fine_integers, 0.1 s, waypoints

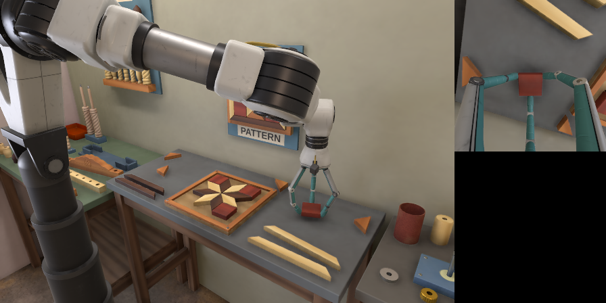R 511 -476 26, 0 0 -100, 14 99 0, 59, tips 0 -36 199, 31 19 200, -31 18 199. Base. Camera -253 -787 563, 71 58 -40, 62 -78 -4
51102,-47639,2594,2166,31340,-15,5948,0,-3614,19911,3122,1878,19951,-3090,1818,19897,0,0,0

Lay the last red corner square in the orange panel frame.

48335,-40905,6594,-1861,31349,10,4523,0,-3091,19795,2425,1279,19829,-2634,1495,19802,2,-42,0
